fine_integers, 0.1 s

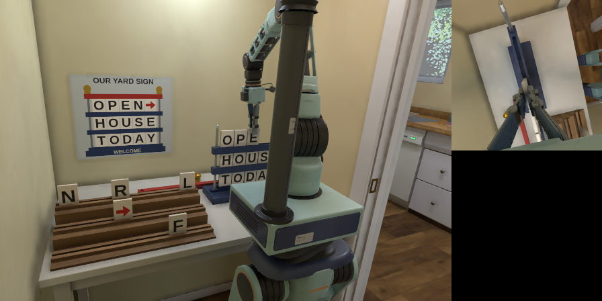R 487 -112 293, -1 -10 -99, -100 -1 1, 7. Base. Camera -571 482 572, 87 -39 -30, -39 -92 6
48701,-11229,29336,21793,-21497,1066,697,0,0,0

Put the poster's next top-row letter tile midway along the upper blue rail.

48700,-11229,28836,21794,-21502,1070,16,-4,19,0
